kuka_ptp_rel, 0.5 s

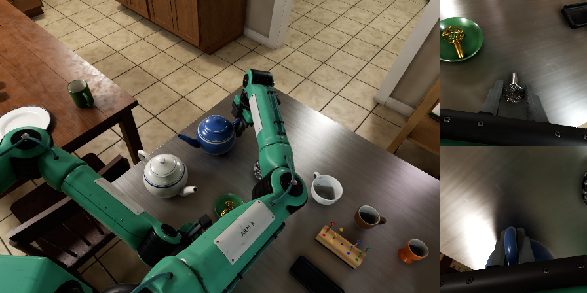R joints 69 41 -60 55 82 -97 75, 714 -420 39, -11 23 -97, -91 -42 0, 12. L joints 79 -23 -108 95 -140 57 69, 307 -371 20, 24 -60 -76, -93 -38 0, 34. Torso joints 626. Camera 44 -376 811, 61 1 -79, 5 -100 2

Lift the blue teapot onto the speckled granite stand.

R: PTP_REL {A1 0.52, A2 0.21, A3 0.23, A4 0.60, A5 0.07, A6 -0.77, A7 0.49}
R: GRIP(0.0)
L: PTP_REL {A1 1.47, A2 0.31, A3 1.88, A4 1.31, A5 1.59, A6 1.25, A7 -0.56}
L: GRIP(0.4)
